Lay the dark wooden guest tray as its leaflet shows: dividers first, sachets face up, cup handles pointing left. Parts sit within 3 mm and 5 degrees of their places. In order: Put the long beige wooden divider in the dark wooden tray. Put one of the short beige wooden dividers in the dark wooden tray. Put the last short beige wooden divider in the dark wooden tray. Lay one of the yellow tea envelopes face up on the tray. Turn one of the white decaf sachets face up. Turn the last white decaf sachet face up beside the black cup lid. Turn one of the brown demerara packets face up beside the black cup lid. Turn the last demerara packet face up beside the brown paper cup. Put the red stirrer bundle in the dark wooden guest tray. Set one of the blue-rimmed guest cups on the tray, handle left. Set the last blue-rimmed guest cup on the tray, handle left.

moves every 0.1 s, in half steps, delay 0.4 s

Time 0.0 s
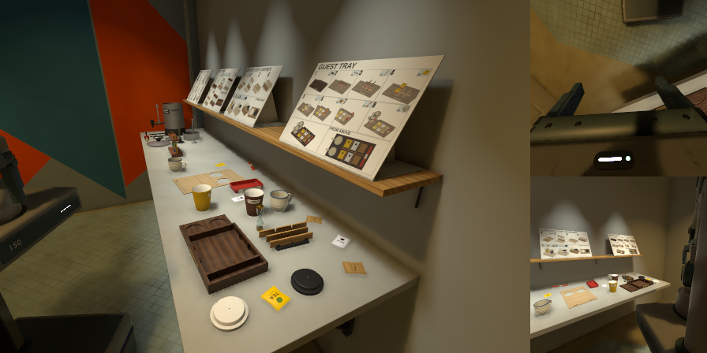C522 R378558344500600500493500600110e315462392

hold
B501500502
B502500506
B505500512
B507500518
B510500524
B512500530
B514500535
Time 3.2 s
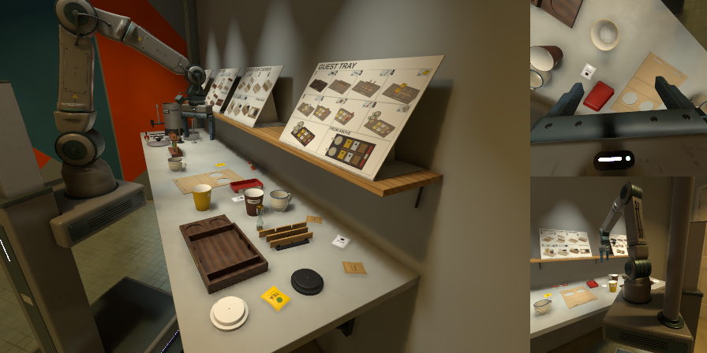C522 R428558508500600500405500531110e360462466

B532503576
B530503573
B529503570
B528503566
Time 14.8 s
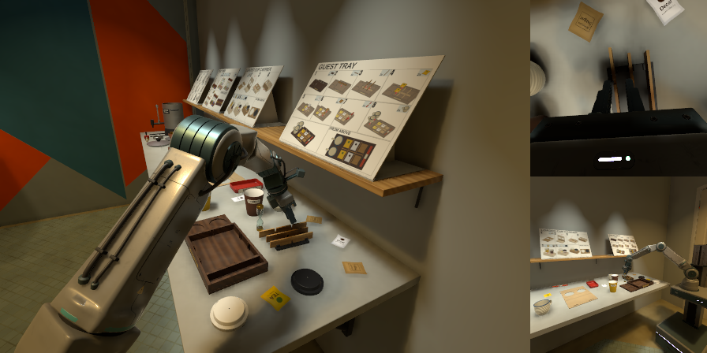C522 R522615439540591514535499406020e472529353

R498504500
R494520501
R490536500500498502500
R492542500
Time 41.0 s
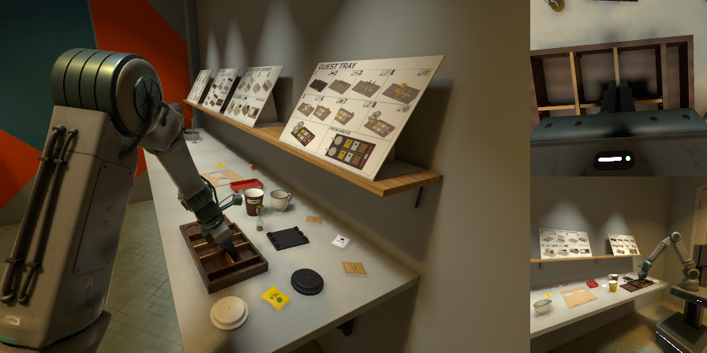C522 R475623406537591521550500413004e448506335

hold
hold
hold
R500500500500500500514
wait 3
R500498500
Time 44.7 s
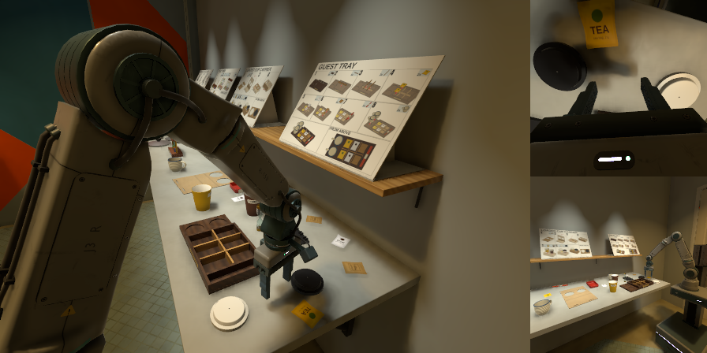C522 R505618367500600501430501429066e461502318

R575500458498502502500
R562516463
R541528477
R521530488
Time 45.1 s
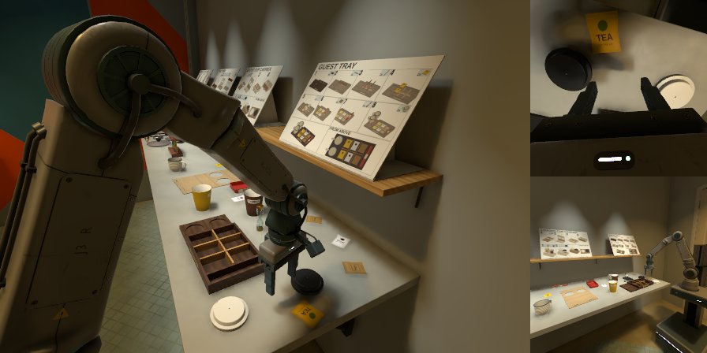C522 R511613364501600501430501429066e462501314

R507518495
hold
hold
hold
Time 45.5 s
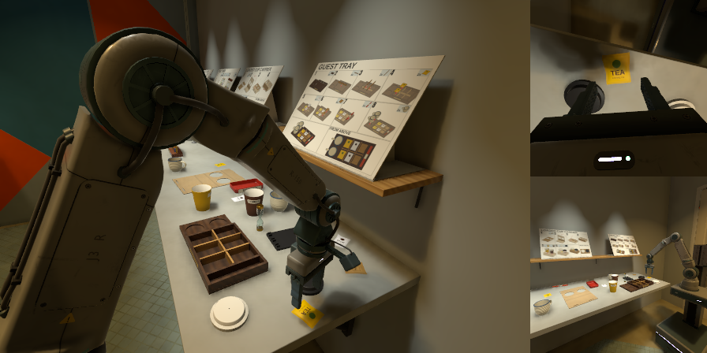C522 R523616357500600500429499430066e468504316

R498524502500498500500
R498544502
R498550502502498500500
R500540502
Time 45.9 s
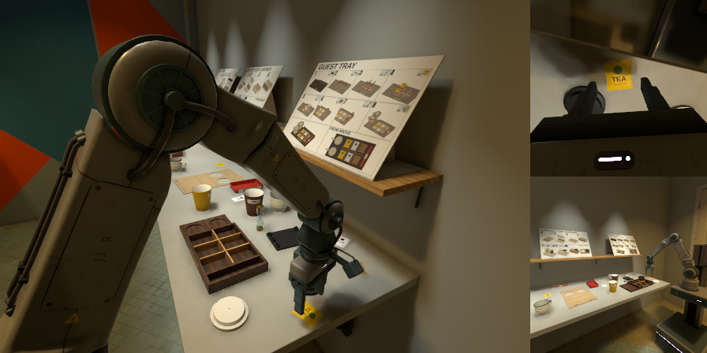C522 R523618357500600500429500430066e469504316

R500524500
hold
hold
R500500500
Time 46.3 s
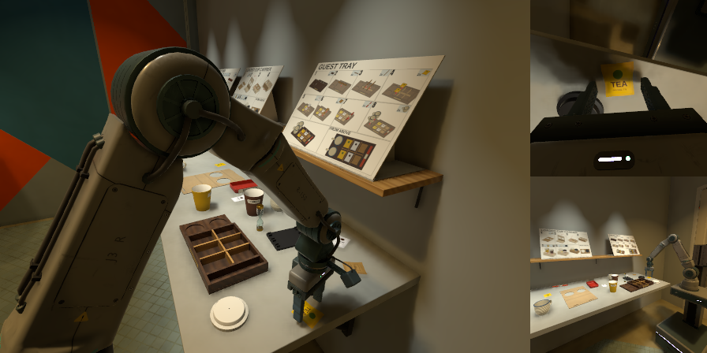C522 R523626357500600500430500429066e473507319

hold
R500498500
R500498500500500500476
hold
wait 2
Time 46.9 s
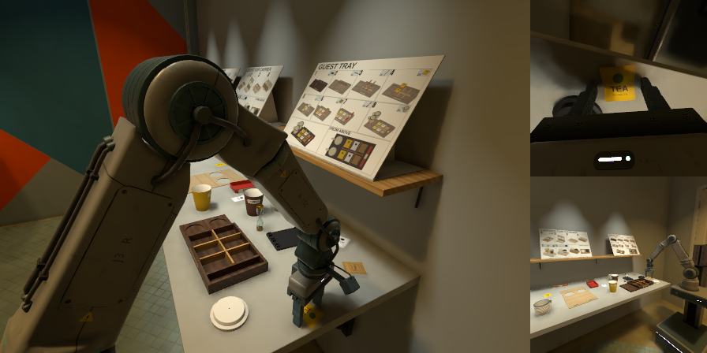C522 R523628357500600500430500429066e473507319

R500496500
R500480500
R495460503500498500500
R480444517500490500500
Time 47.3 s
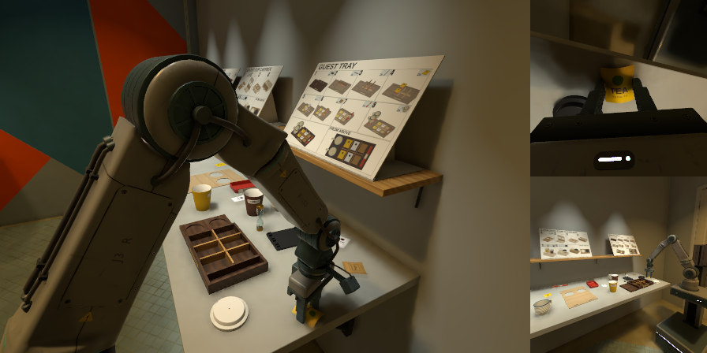C522 R523628357500600500430500429042e473507319

R459440533500478500500
R434444555500466500500
R418450568498456500500
R408458578498450500500
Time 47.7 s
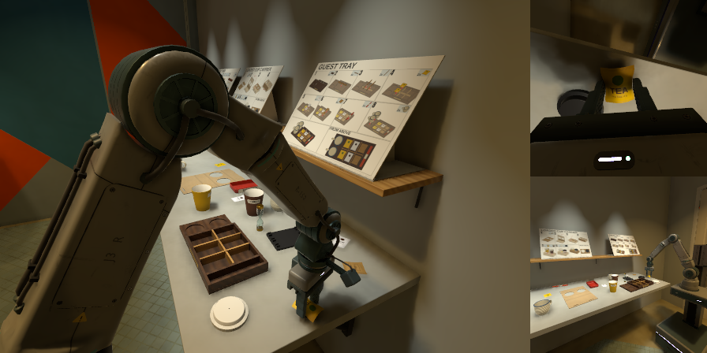C522 R521620358500600500432500427042e469505317

R403466579500450500500
R403474579502448500500
R403480579500448502500
R401486581500448502500e493506523
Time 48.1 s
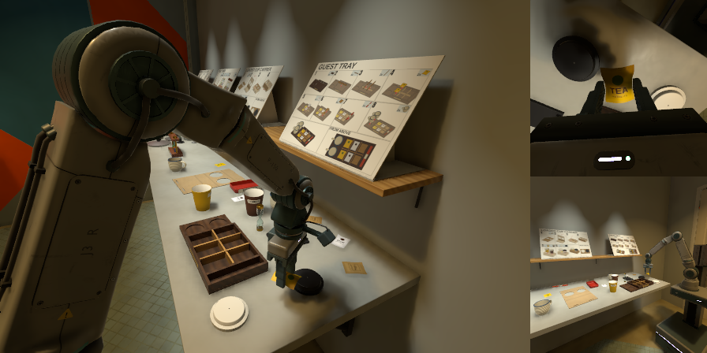C522 R505609372500600499457500410042e460501316

R401492581500448500500
R401498579502450500500
R399504580500452500500
R399514580500454500500
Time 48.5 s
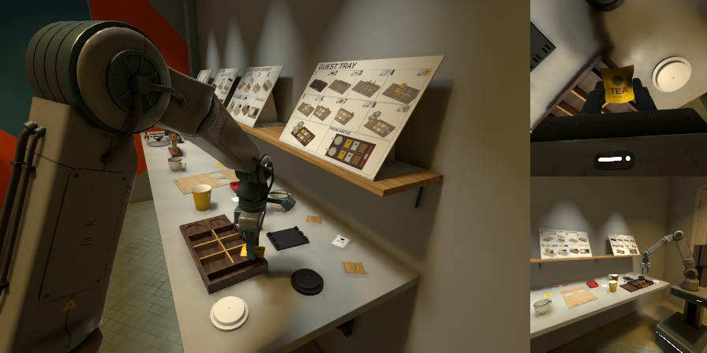C522 R485605389500600499494499400042e455501320

R402522577500456502500
R414532565502464502500
R433540552502474500500
R457540532502484500500
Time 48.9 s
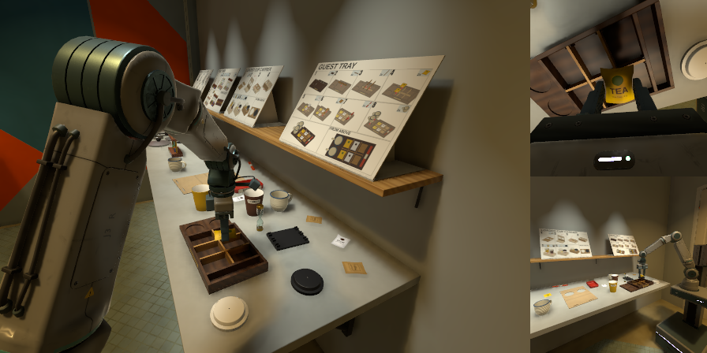C522 R464606406501600499529499404042e454505330

R479536516500492500500
R491522504
R498508502
R500500500502500500500
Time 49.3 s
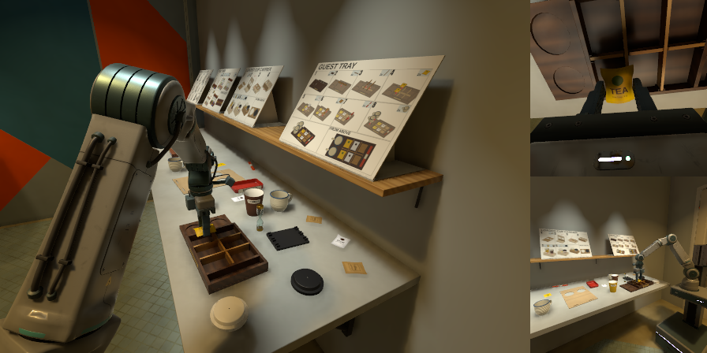C522 R449613417500600499548499412042e454511341

hold
hold
R502510500500506500500
R504518501500512500500
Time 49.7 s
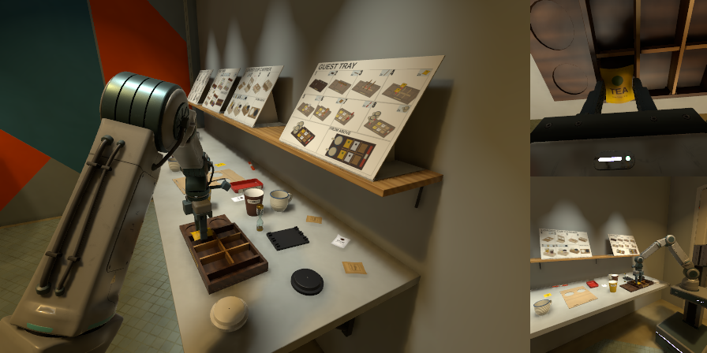C522 R448616418500600500549499413042e454512343

R502514500
R500504500500502500535
R500500500
hold
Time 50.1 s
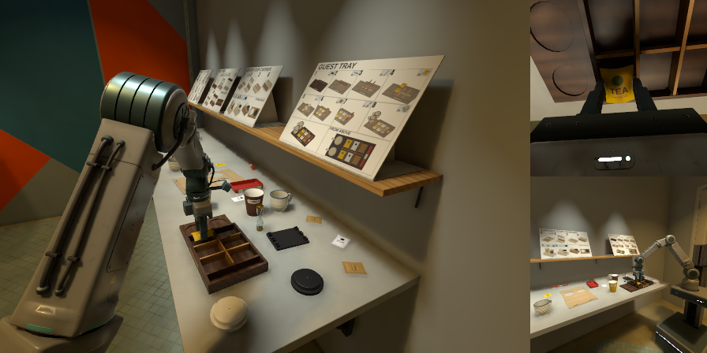C522 R448618418500600500546500411042e454513344

hold
hold
hold
R500498500500500500460
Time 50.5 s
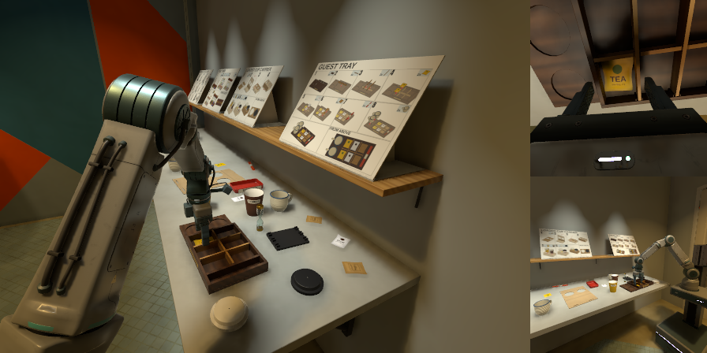C522 R448619418500600500545500411077e454513344

R500494500500500500460
R500494500500500500460
R500500500500502500461
R504514503500506502500
R507526505502510502500
R505532505502508500500
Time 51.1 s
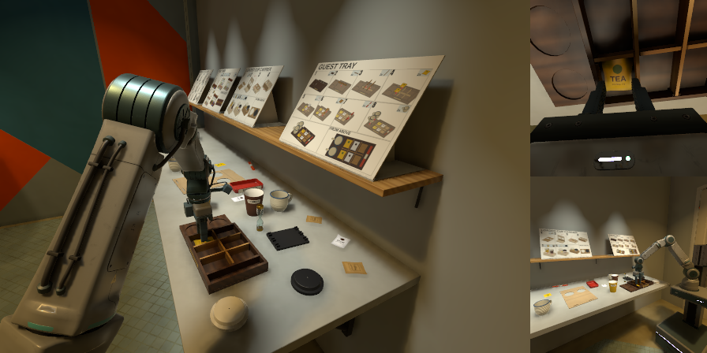C522 R448618418500600500545500411029e454513344

R502528502
R500518500
hold
R496500497500494500500
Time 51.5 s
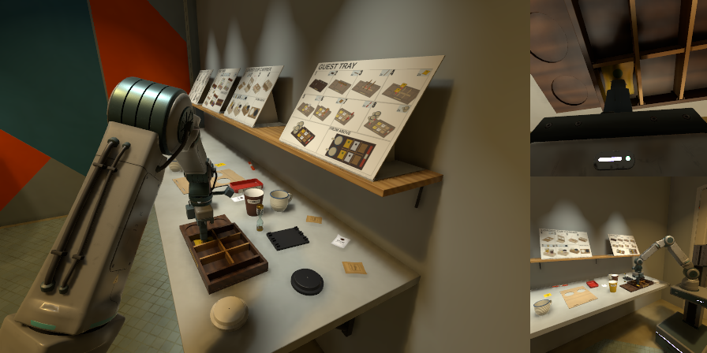C522 R449622419499600501540501408000e454515346

R494500497500488500500
R495500495500486500500
R497500495500486500500
R496500497500490500500
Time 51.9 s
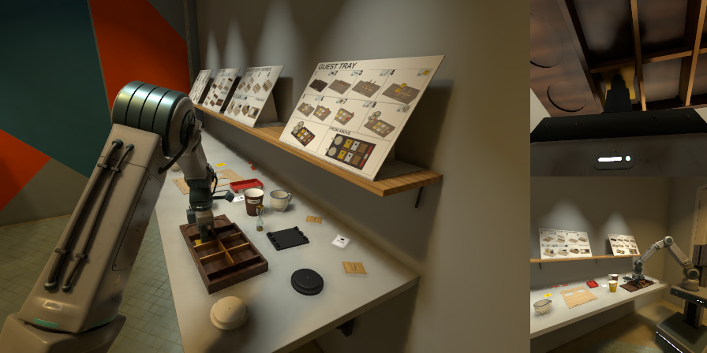C522 R449625419500600501542501409000e455515347

R498498500
R500484500
R502468500
R502462500
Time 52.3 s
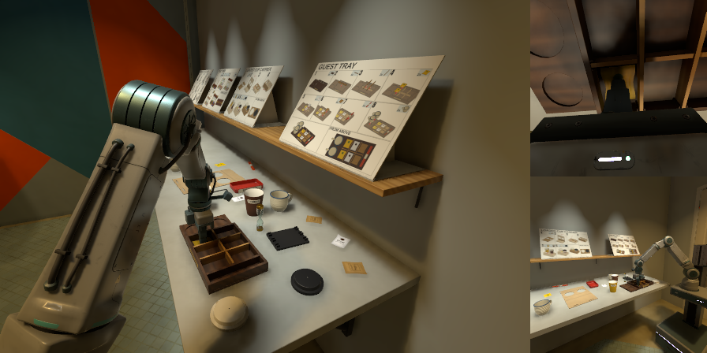C522 R448625418500600501550501413000e455515347

R500466500
R500478500
R500492500500500500540
R500500500500500500540
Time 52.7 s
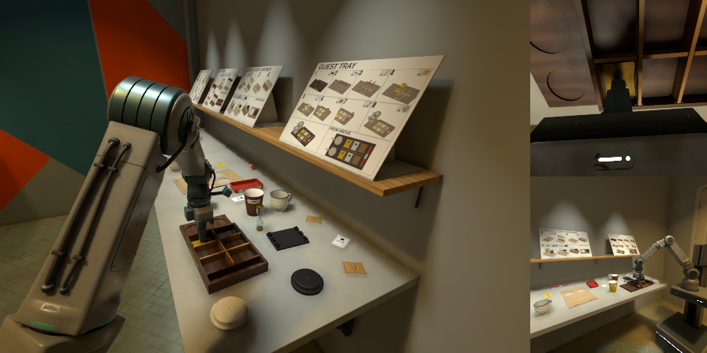C522 R448619418500600501550501413000e455513344

R500500500500500500540
R500500500500500500513
hold
hold
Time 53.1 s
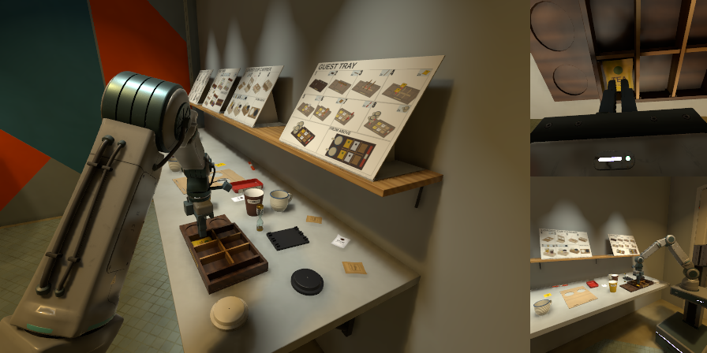C522 R448617418500600501550501413037e454512343

R502476502
R509452506500498498500
R536438523503494493500
R565438545509490485500
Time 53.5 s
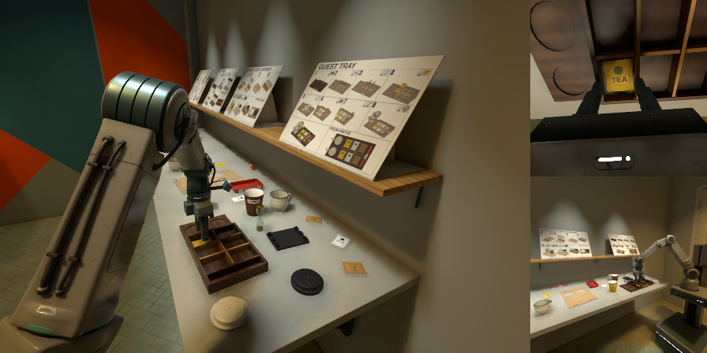C522 R448617418500600501550501413050e454512343

R588446562509490485500
R597456566509492487500
R592470563506494491500
R575476553503496494500
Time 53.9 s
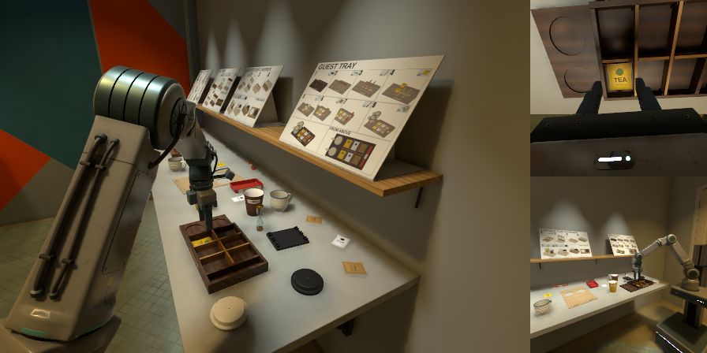C522 R456605423505600504554500416050e454511341

R553482541503498496500
R537488530
R520494514
R507498505
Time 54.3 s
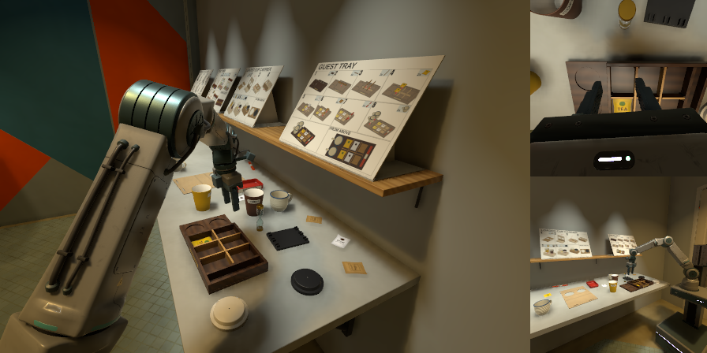C522 R474597436511599508558500418050e460517347

R502498500500500498500
hold
R498500500
B503500500
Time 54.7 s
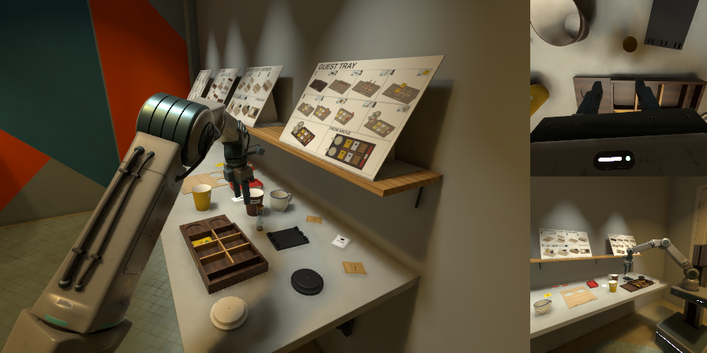C522 R479596440512599509558500418050e461520349

B509500500
B516500500
B523500500
B530500500
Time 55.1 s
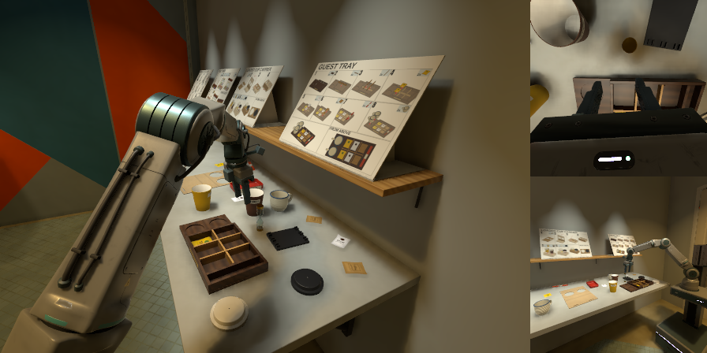C522 R479596440513599509558500418050e461519350

B536500500
B542500500
B547500500
B552500500
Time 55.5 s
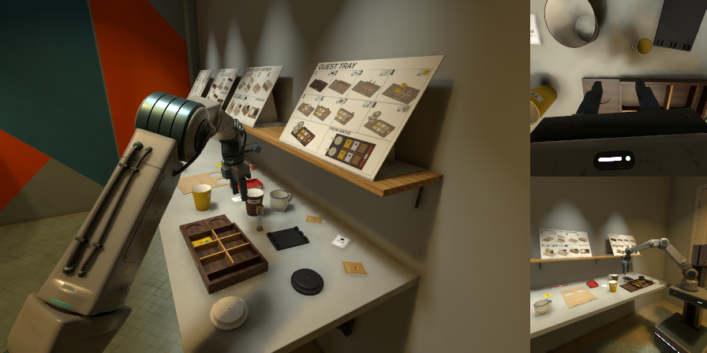C522 R475596448513599509558500418050e457519358

B557500499
B561500499
B565500499
B568500500
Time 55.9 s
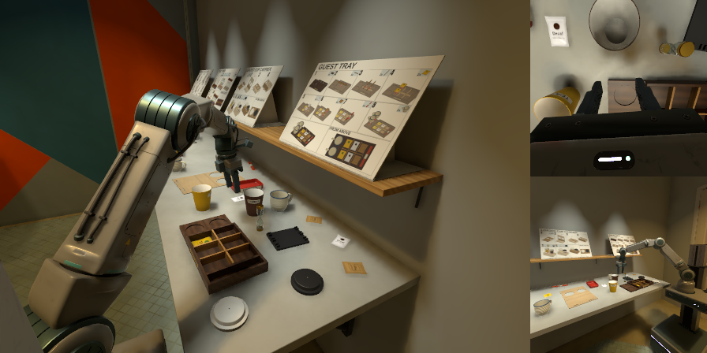C522 R466596466513599509558500418050e448519375

B571500500
B573500500
B574500500
B575500500
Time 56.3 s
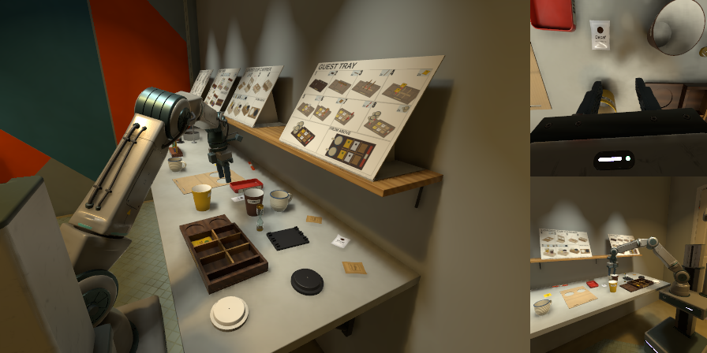C522 R455596490513599509558500418050e436519399

B575500500
B575500499
B574500499
B572500499
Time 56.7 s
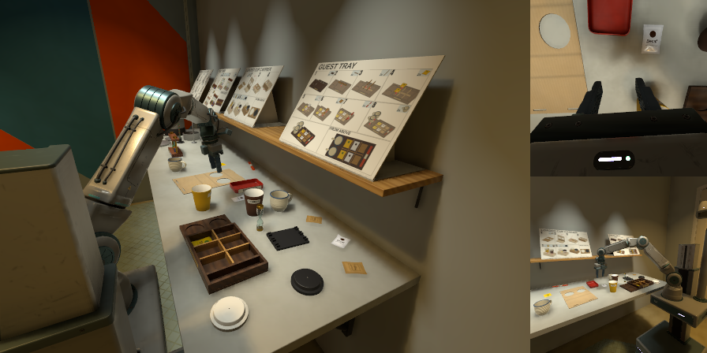C522 R441596518513599509558500418050e423519427

B570500500
B567500500
B564500500
B560500500
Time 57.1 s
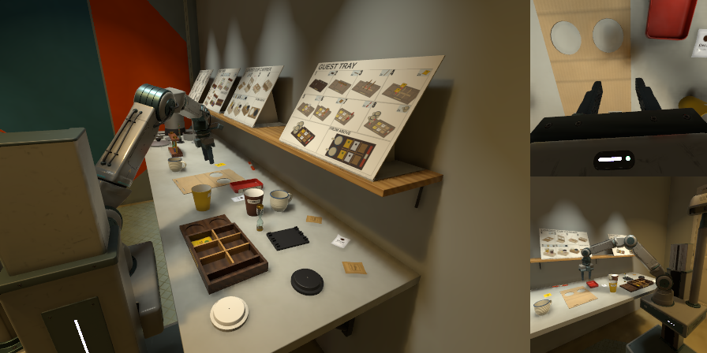C522 R427596546513599509558500418050e409519456

B555500500
B550500500
B545500499
B540500499
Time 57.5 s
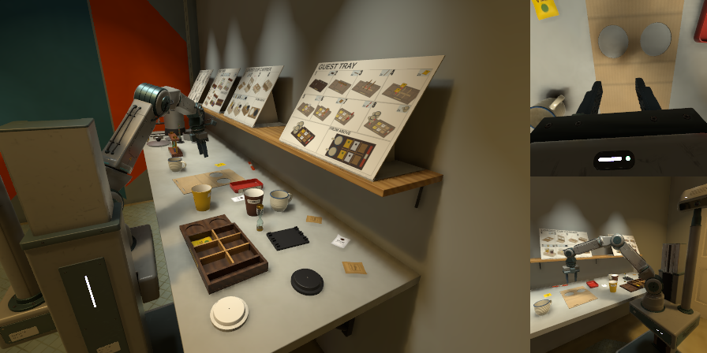C522 R415596570513599509558500418050e397519480

B534500500
B527500500
B520500500
B514500500
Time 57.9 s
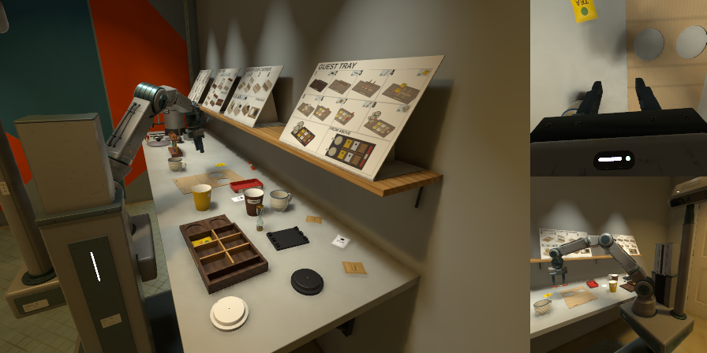C522 R407596588513599509557500418050e388519498

hold
hold
hold
hold
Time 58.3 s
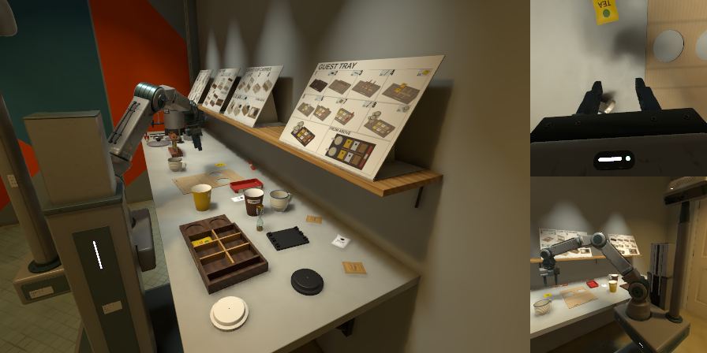C522 R403596596513599509557500418050e384519506

hold
hold
R505482505500498498516
R510472512503496496500
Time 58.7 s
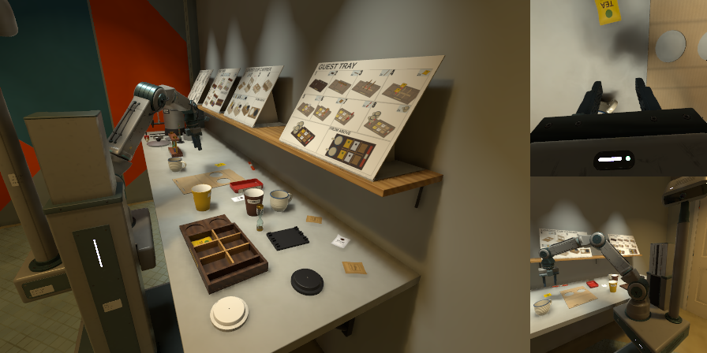C522 R403596597513599509557500418050e384519506

R522498525508492491500
R532542537511490488500
R540580546509490487500
R545594550508492489500
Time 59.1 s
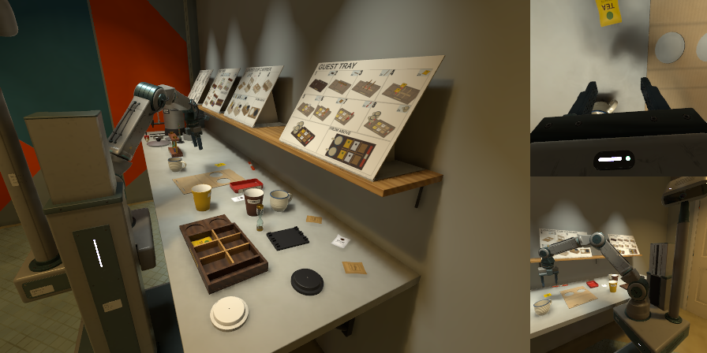C522 R404593598514599510558500419066e384519506

R559588554507494493500
R571570556505494495500
R573550553505496497500
R565534545
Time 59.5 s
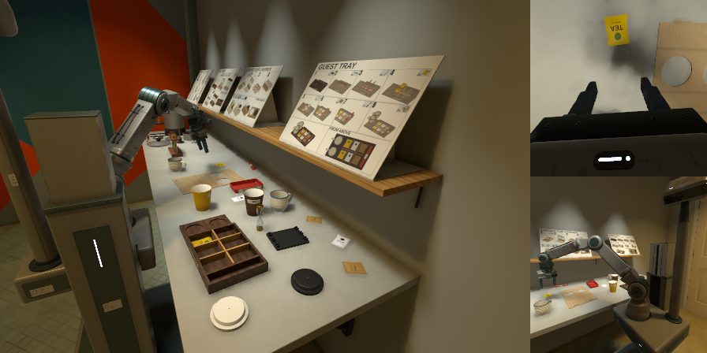C522 R411606607521596517564499423066e387527513

R547526530502500498500
R527524517
R513514509
hold
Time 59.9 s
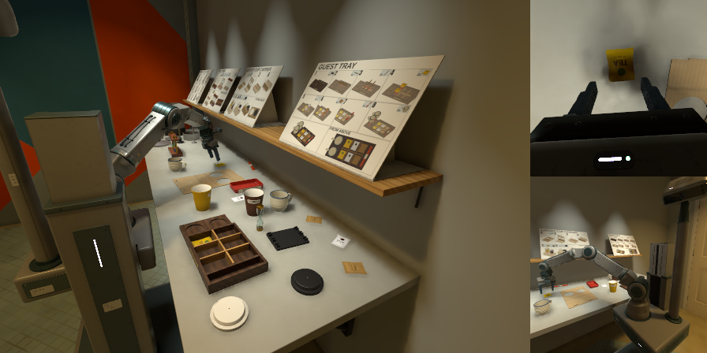C522 R426618617522595520566500425066e393543522

R500500500
hold
R500502500
R502512502
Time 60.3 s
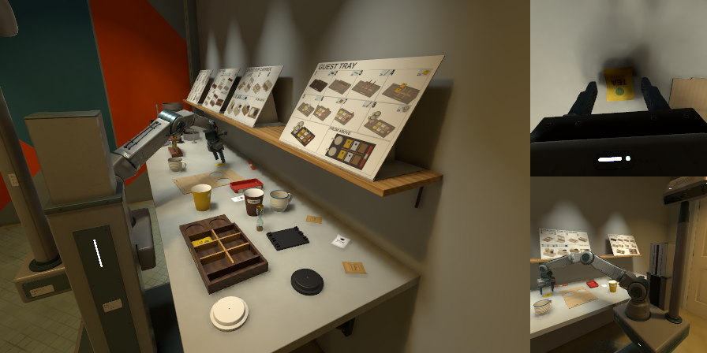C522 R429621620523595520566500425066e394548525

R502524502
R502528502
R502522500
R502512500
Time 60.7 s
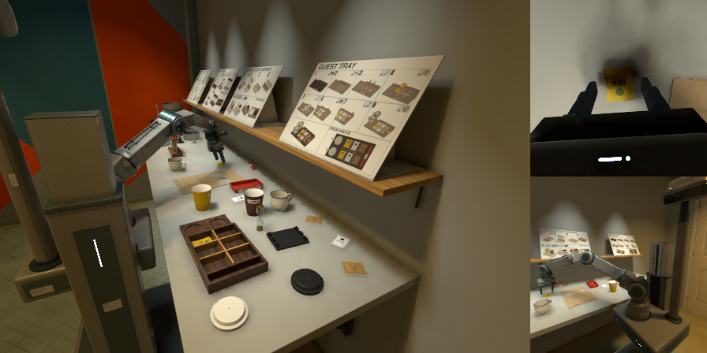C522 R429622620523595520566500425066e394548525

hold
hold
R500500500
R500500500500500500476
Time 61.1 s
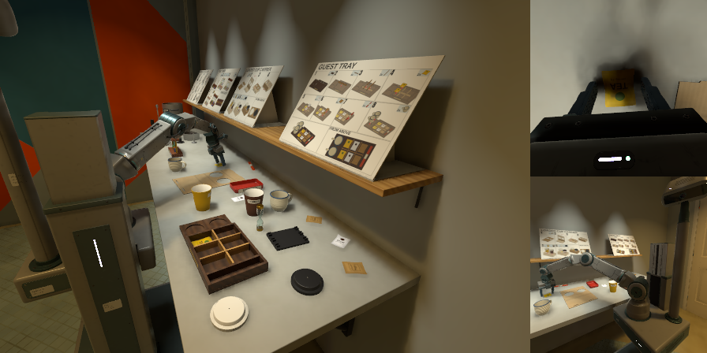C522 R430627620523595520566500425066e395550526

hold
hold
hold
R498496500
R496480491
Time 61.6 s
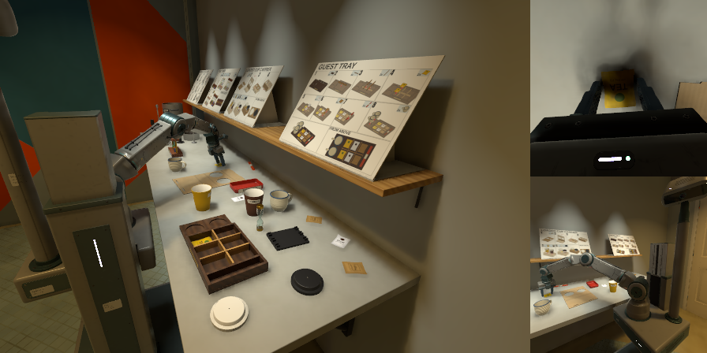C522 R430627620523595520566500425042e395550526

R490462476
R485452438502502498500
R482454403500504500500
R483456379500506500500
R482462372500506500500
